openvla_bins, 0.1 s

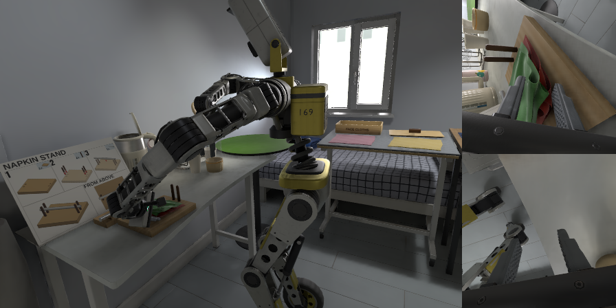R -100 -3 1149, 6 96 28, -78 -12 61, 50. L -255 199 932, 23 30 93, -7 95 -29, 38. Base. Camera 1240, -7 -96 -28

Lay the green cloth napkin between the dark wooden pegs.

128 128 128 128 128 128 117 128 127 128 128 128 128 61 128 128 128
